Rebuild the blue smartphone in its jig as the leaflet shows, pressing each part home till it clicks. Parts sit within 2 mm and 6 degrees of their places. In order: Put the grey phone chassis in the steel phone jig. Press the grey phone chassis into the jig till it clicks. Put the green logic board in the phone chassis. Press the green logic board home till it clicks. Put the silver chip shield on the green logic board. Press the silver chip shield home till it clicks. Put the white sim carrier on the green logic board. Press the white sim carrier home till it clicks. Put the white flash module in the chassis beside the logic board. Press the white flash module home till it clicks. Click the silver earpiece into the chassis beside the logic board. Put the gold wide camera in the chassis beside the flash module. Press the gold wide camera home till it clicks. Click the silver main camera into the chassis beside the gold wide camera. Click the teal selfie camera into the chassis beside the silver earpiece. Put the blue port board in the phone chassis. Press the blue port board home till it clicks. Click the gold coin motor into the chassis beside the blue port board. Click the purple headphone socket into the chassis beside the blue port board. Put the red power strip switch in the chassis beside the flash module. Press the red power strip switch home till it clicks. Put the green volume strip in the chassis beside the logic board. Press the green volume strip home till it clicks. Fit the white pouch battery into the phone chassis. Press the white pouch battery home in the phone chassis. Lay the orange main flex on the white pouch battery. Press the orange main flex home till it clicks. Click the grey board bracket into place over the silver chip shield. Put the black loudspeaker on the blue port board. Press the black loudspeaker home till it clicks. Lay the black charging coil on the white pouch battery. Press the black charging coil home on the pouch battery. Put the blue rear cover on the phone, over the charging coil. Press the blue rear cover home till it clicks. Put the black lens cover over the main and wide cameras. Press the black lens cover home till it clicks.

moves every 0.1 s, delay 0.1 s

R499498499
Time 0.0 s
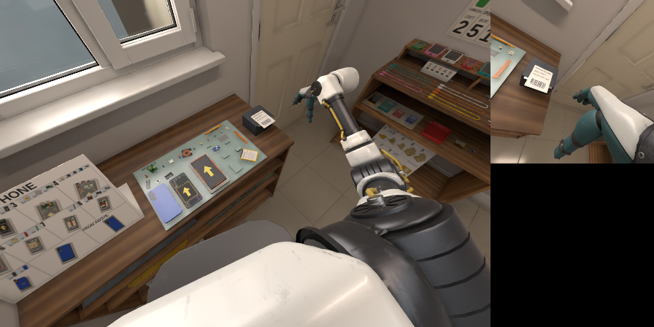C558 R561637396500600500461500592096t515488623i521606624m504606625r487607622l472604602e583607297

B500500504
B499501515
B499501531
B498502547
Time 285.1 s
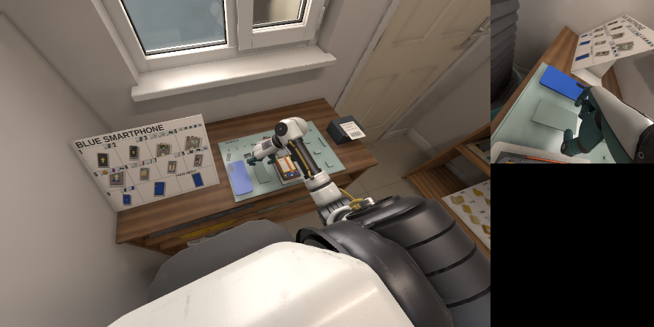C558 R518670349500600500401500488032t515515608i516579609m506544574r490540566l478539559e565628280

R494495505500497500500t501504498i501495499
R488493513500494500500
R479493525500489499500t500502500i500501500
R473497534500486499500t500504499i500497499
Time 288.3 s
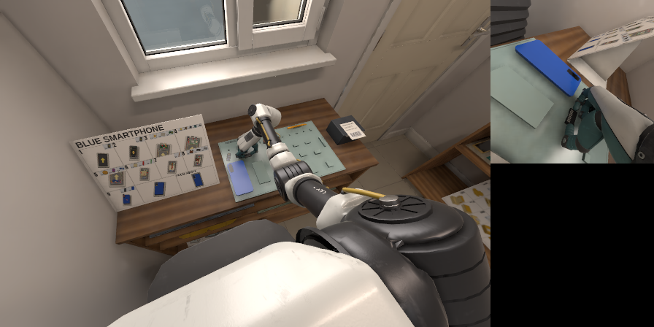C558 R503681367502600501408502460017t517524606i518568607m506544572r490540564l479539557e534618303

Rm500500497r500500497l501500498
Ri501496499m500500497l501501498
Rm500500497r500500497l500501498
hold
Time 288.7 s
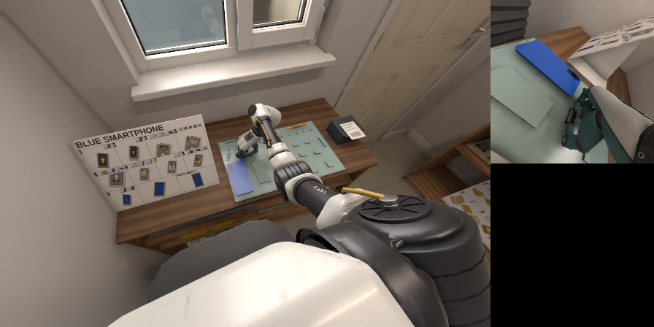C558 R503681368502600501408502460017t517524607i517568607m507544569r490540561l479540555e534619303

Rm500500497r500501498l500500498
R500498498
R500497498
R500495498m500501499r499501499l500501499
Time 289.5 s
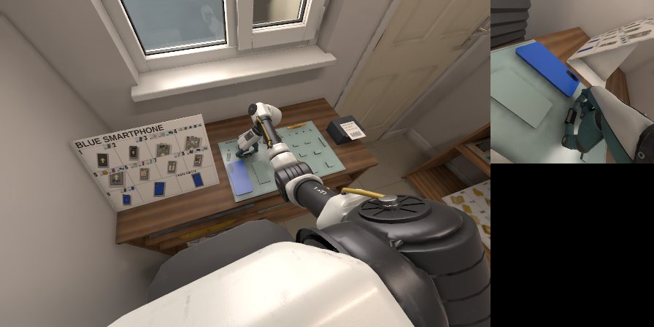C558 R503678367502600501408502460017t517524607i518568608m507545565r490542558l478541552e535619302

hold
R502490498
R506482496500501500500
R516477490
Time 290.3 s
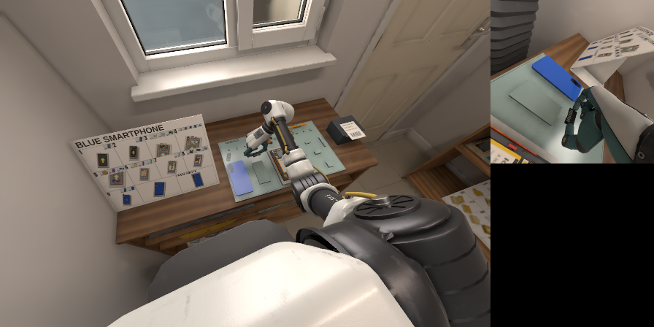C558 R517670359502600501407502463017t517524607i518568608m507545565r490542558l478541552e552624294

R546498471499503500500
R547498472499503500500
R546499472499503500500
R545500473500503501500
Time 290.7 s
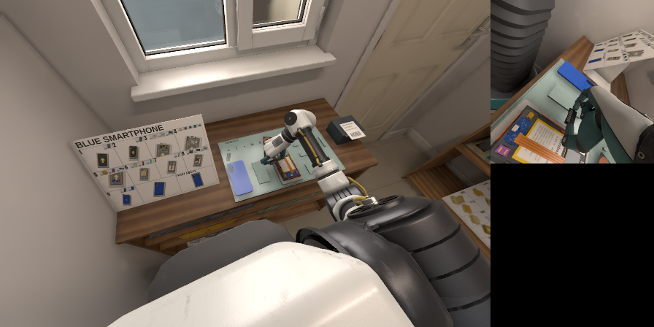C558 R534670349502600501406502467017t517524607i518568608m507545565r490542558l478541552e576621284

R542501474
R534503479500502500500
R524506484
R512506491499501500500
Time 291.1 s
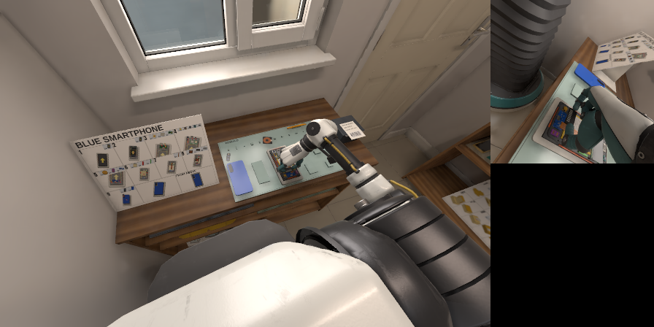C558 R548671341502600501405502470017t517524607i518568608m507545565r490542558l478541552e593611277

R505504496
hold
hold
hold
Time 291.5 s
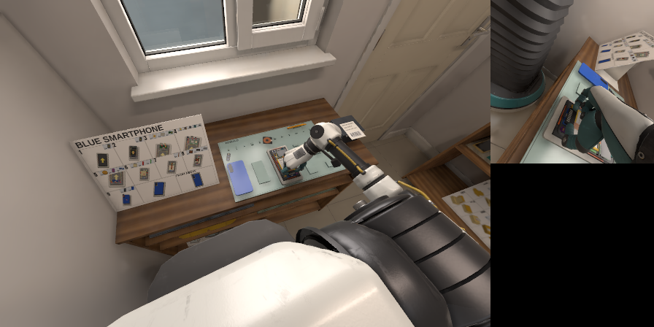C558 R549672340502600500405501470017t517524607i518568608m507545565r490542558l478541552e595610277

R499500500
R498501499501500500500
R498502499
R498501499
R499501500
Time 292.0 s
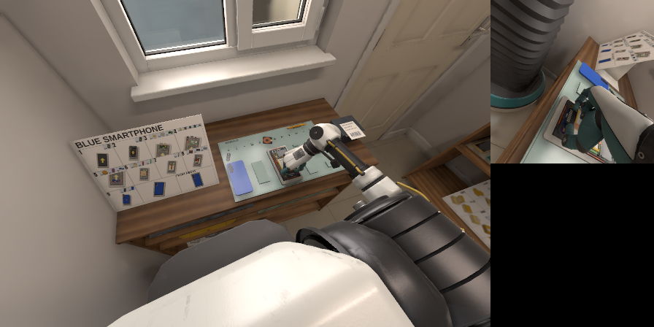C558 R549674340501600501405501470017t517524607i518568608m507545565r490542558l478541552e594611276

hold
hold
hold
hold
hold
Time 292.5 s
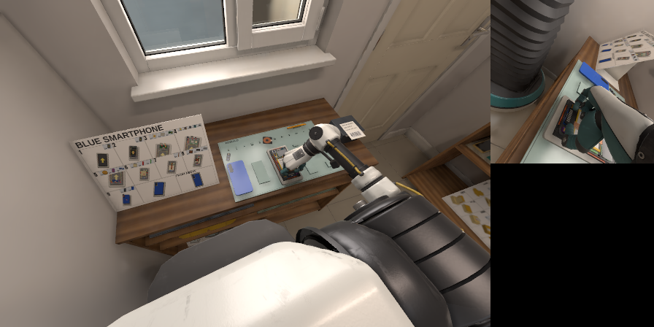C558 R549674340501600501405502470017t517524607i518568608m507545565r490542558l478541552e594611276

R499499500
hold
hold
Rt500502499i500498500
Rt499500500i500499500
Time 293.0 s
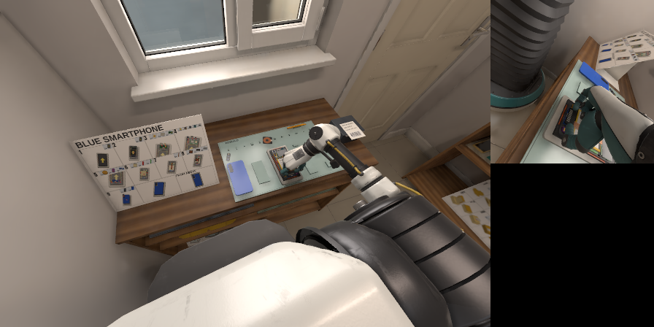C558 R549674340501600501405502470017t517524607i518568608m507545565r490542558l478541552e594611276

Rt500498500i500502500
Rt500496501i500504500
Rt500496500
hold
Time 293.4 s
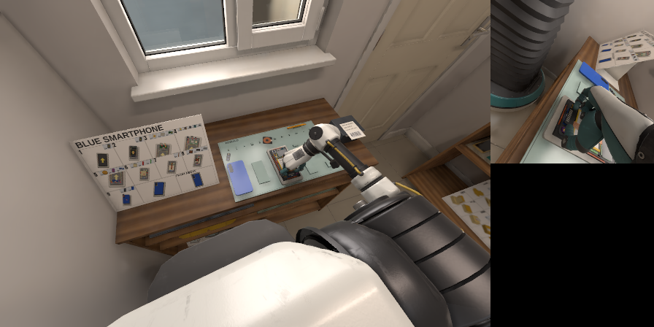C558 R549674340501600501405502470022t517521607i517571608m507545565r490542558l478541552e594611276

hold
R499499499
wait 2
R500497500
R500496500t500499500
R502495500t499500500m500500501r500500501l500500501
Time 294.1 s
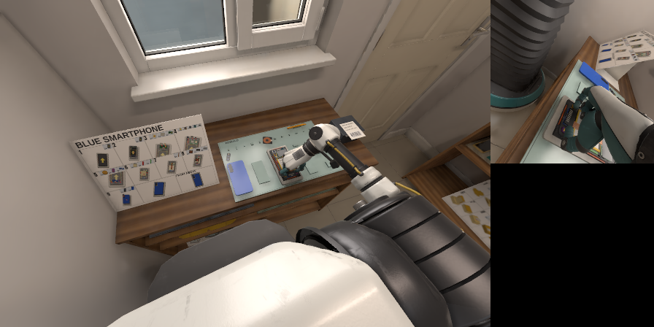C558 R549674340501600501405502470023t517520607i517572608m507545565r490542558l478541552e594611276

R504495501t500501500m500499505r500499504
R509496502i499501500m500500506l501497503
R514497503499500501500m500500506l501498504
R515498503m500500505r500500502l500499503
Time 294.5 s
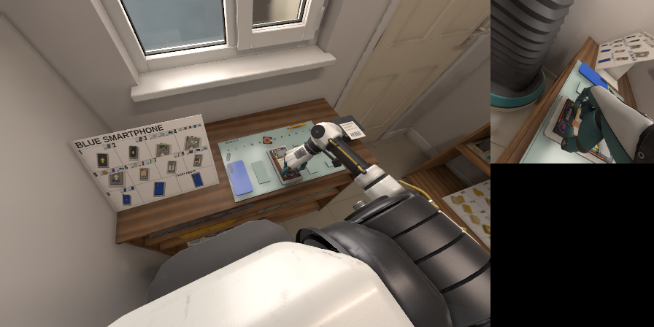C558 R551672341501600501405502470023t516521607i517572608m507544570r490541561l479539554e596608277

R510499502500500501500r500500502l500500502
R504499501r500500502l500500502
Rr500500502
Rr500500502l501500502
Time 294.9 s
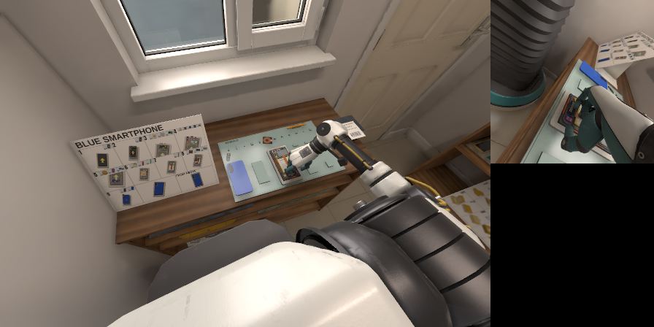C558 R555672342500600500405500470023t517521607i516573608m507544574r490541564l478539558e598606278

Rr500500502
hold
Rl500500501
R500500499
R501501498499500500500
R500502499499498500500
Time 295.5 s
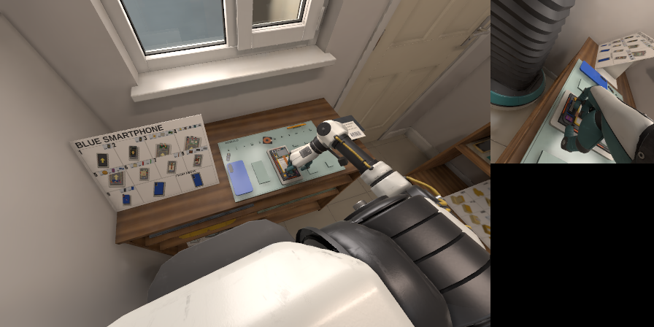C558 R555673342500600500405500470023t517521607i516573608m507544574r490541566l479539560e598607278

R499501500499497500500
R499500500500496500500
R499500500500496500500
R499502500
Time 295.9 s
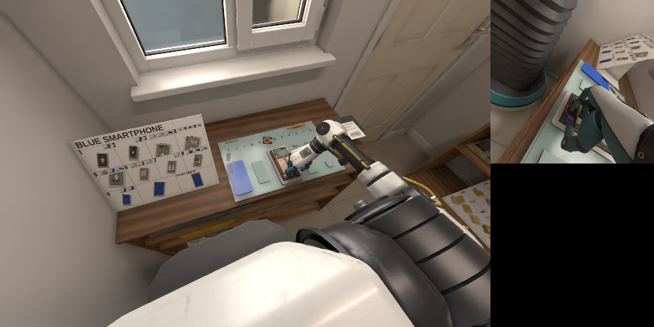C558 R556673342500600499406500466023t517521607i517573608m507544574r490541566l479539560e596608279

R499503500
hold
hold
R499496501501502499500t499496500i499506501
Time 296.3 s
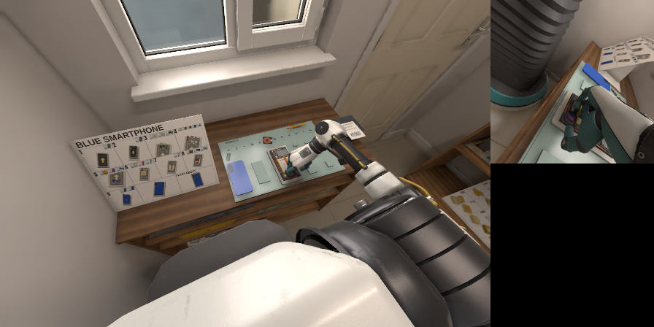C558 R555674342499600499406499465022t517521607i517572606m507544574r490541566l479539560e595609279

R498491504501504499500t499495500i499508502
R494490509500510499500i499508501
R491492513500515500500i500502500
R489496515500519500500i500499499
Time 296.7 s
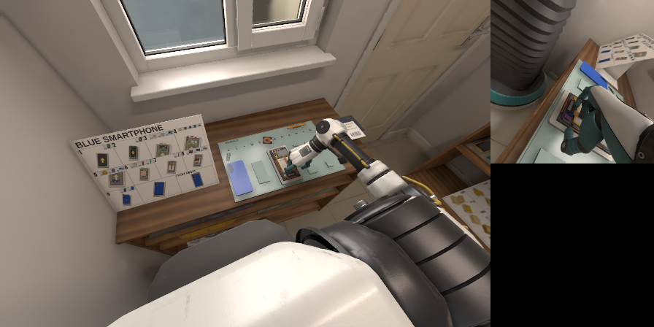C558 R554672344500600499404500472031t516516607i516580608m507544574r490541566l479539560e596608279

R488497517500521500500i500498500
R488498517500522499500
R488498518500522499500
R489498518500522499500
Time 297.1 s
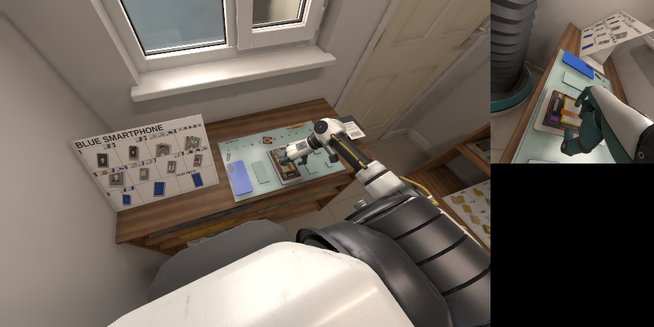C558 R550671350501600499400501500030t516516607i516578608m507544574r490541566l479539560e594610279

R489498518500522500500
R488498518500522500500
R488499518501522499500
R488499518501522499500
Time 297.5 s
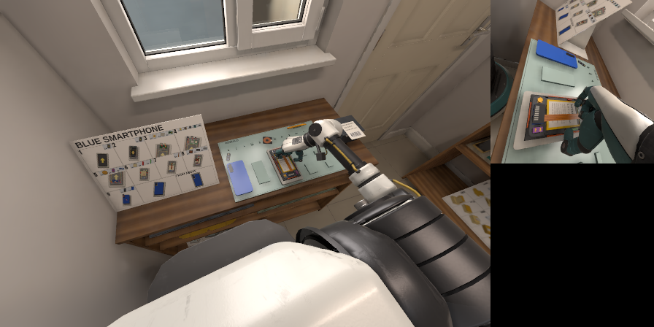C558 R546671357500600498404501528030t516516607i516578608m507544574r490541566l479539560e590614278

R489499518500522499500
R489498518500522500500
R488499518500521499500
R488499517500521499500
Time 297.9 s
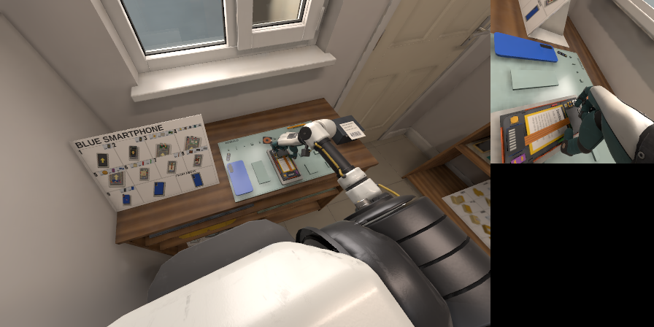C558 R542671364501600497416502555030t516516607i516578608m507544574r490541566l479539560e583619278

R488499518500522499500
R489498517501522499500
R488498518501522499500
R489499517500522499500
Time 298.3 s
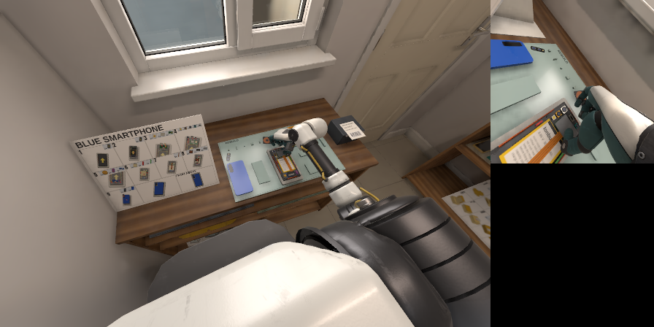C558 R538671371501600497435503576030t516516607i516578608m507544574r490541566l479539560e573625278

R488499518500522499500
R488499518500522499500
R488499518500521499500
R489499518500522499500
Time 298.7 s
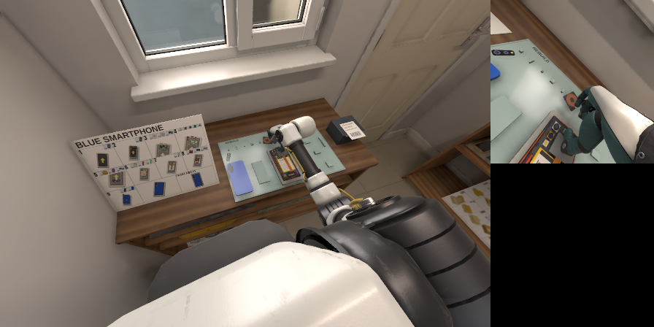C558 R534671378500600496460503591030t516516607i516578608m507544574r490541566l479539560e560629281

R489501517500521499500
R489504516500521499500
R490506515500520499500
R491509513501516499500
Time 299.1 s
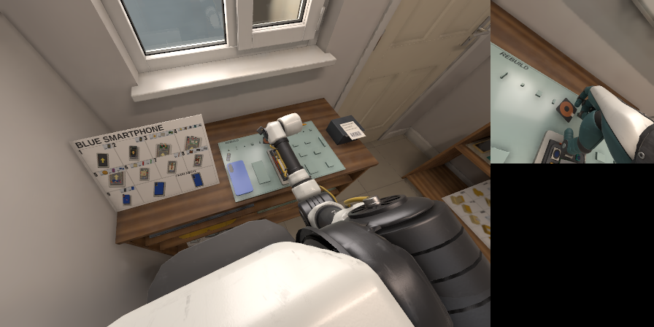C558 R530673385500600496486504599030t516516607i516578608m507544574r490541566l479539560e547630285

R493510509501512499500
R496508505501507499500
R499504502
R500501500500501500500
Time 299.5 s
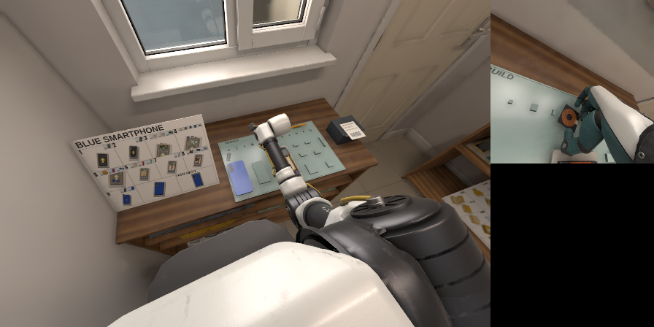C558 R528676389500600496501504600030t516516607i516578608m507544574r490541566l479539560e542629287

hold
hold
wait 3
R500498498
hold
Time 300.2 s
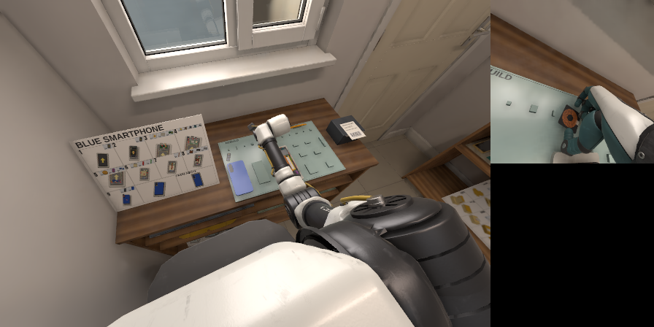C558 R528677389500600496501504600030t516516607i516578608m507544574r490541566l479539560e542629287

hold
hold
R500500499503501500500
R501501499506502500500
R501503499506502500500
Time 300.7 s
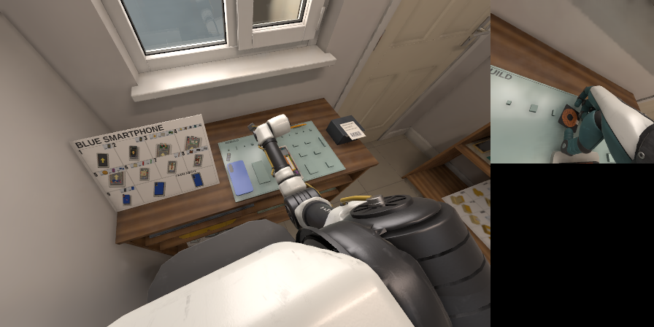C558 R529677389500600498502502600030t516516607i516578608m507544574r490541566l479539560e542630286

R500503499504502500500
R500503499502501499500
R499501499
hold
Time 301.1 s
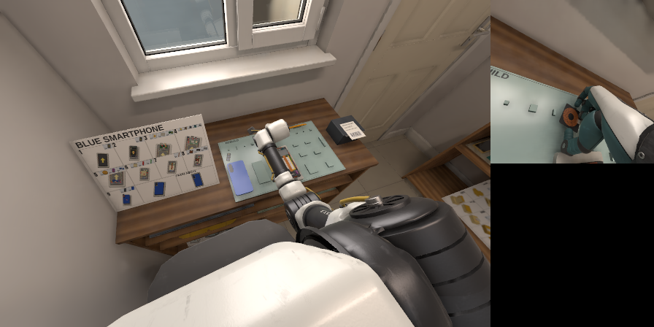C558 R529679389500600503504497600030t516516607i516578608m507544574r490541566l479539560e542630284

hold
hold
Rt501511500i501489500
R500499499t500502500i500498500r500500499l500500499
Rt500502499i500499499m500500498r500500498l500501498
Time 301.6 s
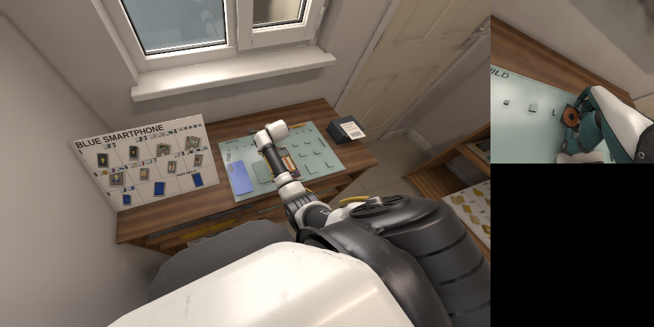C558 R529679389501600503504497600023t516520607i516573608m507544574r490541566l479539560e542630284

Rt500501499i500500499m500500497r500500497l501500497
Rt501502499m500500497r500500497l501501498
Ri500498500m500500497l500500498
R499497499
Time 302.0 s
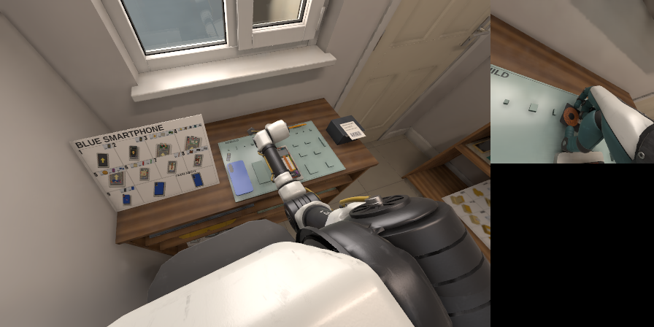C558 R529679389501600503504497600024t516520606i516574607m507544571r490541563l479540557e542630284

R499495499r500500499l500500499
R499493499
R500490499t499502500i500498500
R500490499
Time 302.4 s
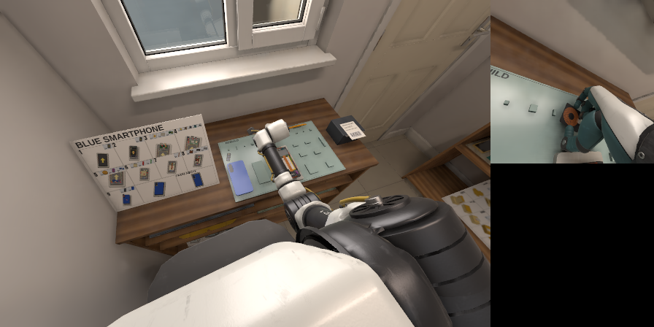C558 R529678389501600503504497600023t517521606i516574608m507544569r490541562l478540556e542630284

Rt500502500
hold
hold
R500493497500497500500
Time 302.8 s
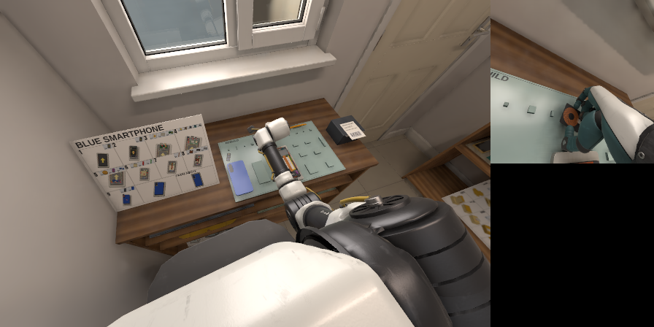C558 R529676389501600503504497600023t516521606i516573608m507544569r490541562l478540556e542630284

R502487495500494500500
R504484491500489500500
R505486488500484500500
R505489486500481500500
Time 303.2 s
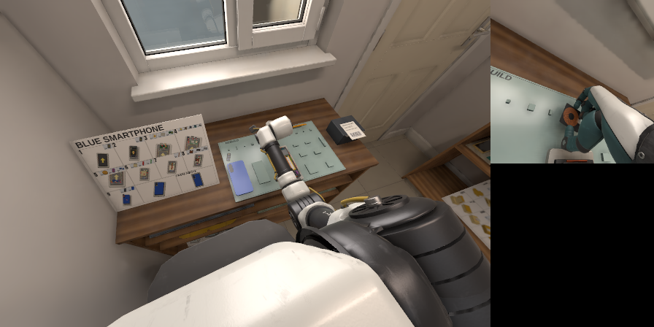C558 R530673387500600503494497600023t516521607i516573608m507544569r490541562l478540556e548631282

R505491486500479500500
R506494485500479501500
R506496484500479501500
R506496484500479500500
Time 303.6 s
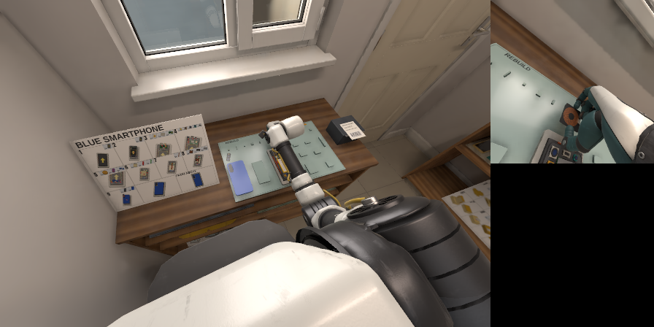C558 R532670382500600503468497595023t516521607i516573608m507544569r490541562l478540556e559630280

R506497485500479500500
R506498485499479500500
R506499485499479500500
R506499485500479500500
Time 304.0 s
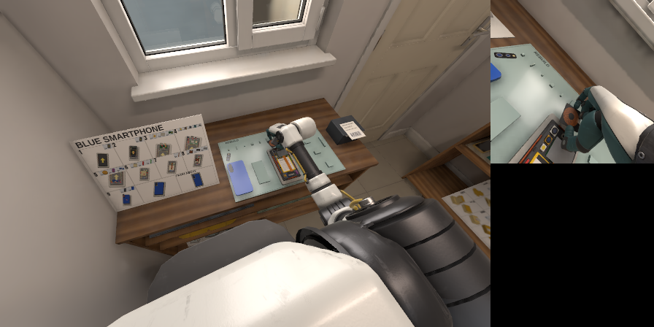C558 R534670376499600503443497582023t516521607i516573608m507544569r490541562l478540556e569627279

R506498486500479500500
R506498485500479500500
R506498485499478500500
R506499485499479501500
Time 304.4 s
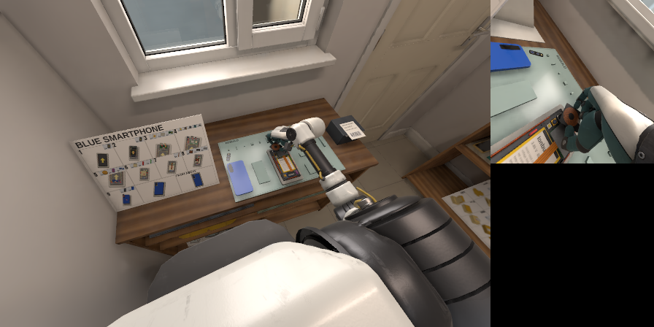C558 R537670371499600502423498563023t516521607i516573608m507544569r490541562l478540556e578622279

R506498486499479501500
R506499485500479500500
R506498485500479500500
R506499485500479500500
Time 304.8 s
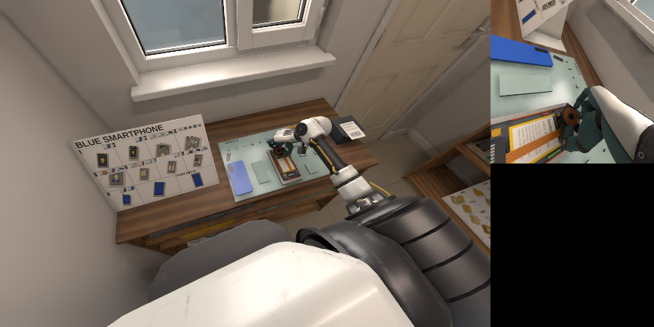C558 R539670366498600502408498539023t516521607i516573608m507544569r490541562l478540556e583618281

R506498485499479500500
R506499485499478500500
R506499486499479500500
R505500486500479500500
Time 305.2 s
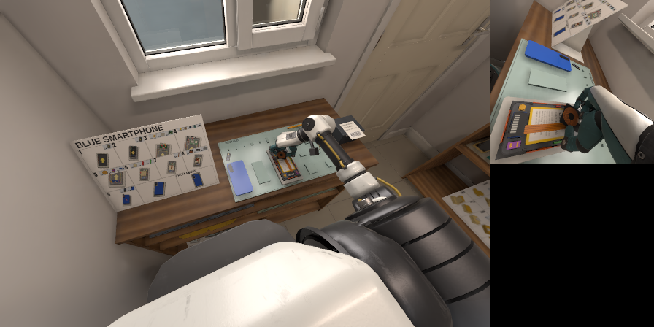C558 R542670360498600501401498512023t516521607i516573608m507544569r490541562l478540556e585616283

R505500486500479500500
R505501485500480500500
R505502486500481500500
R505503489500484499500
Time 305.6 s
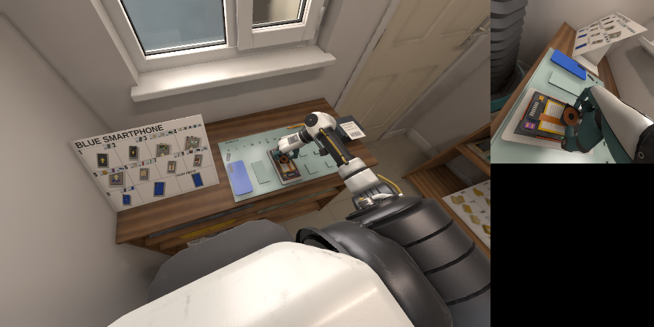C558 R544671355497600500401497485023t516521607i516573608m507544569r490541562l478540556e584615284

R503503492499488499500
R501503495499493500500
R500503496499496500500
hold
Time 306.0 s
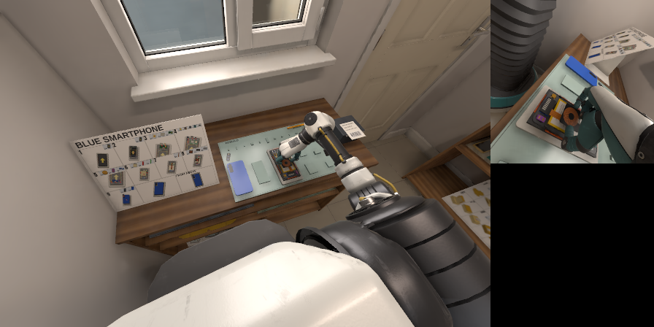C558 R545673352498600499404497471023t516521607i516573608m507544569r490541562l478540556e582616285

hold
hold
R500499500501500499500
R500500501
R500501501
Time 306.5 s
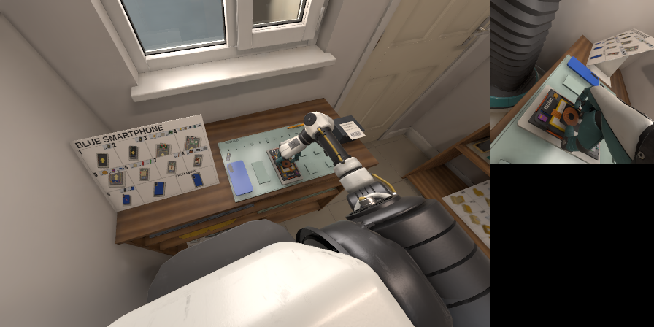C558 R545673352498600500405498470023t516521607i516573608m507544569r490541562l478540556e582616285

R500501500
hold
R499500499
hold
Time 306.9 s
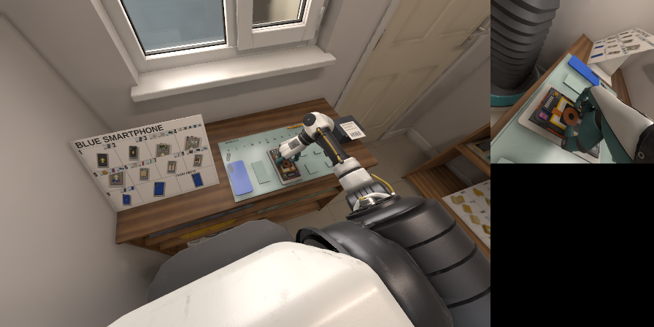C558 R546674352498600500405499470023t516521607i516573608m507544569r490541562l478540556e581617286

hold
Rt500501500
Rt500501500i500500501
Rt500498500i500502500
Rt499496500i499505500
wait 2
Rt500497501i499505501
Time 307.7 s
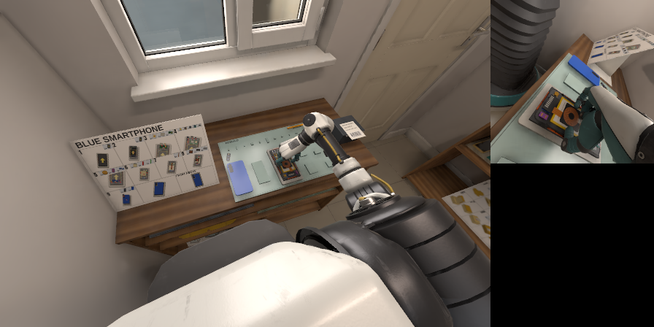C558 R546674352499600500405499470026t516518606i516576607m507544569r490541562l478540556e581617286

Rt500497501
hold
hold
R500498500
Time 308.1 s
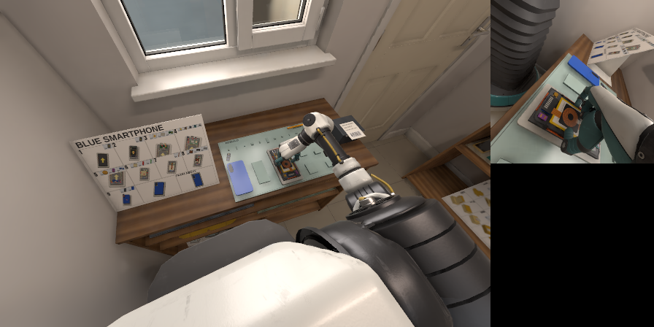C558 R545674352499600500405499470030t516517607i516579608m507544569r490541562l478540556e582617286

R500496500t500497500i500499499
R502495500
R505495501t500500499m500500501r500500501l500500501
R511496502500500499500m500500503r500500502l500500502
R517497504m500500504
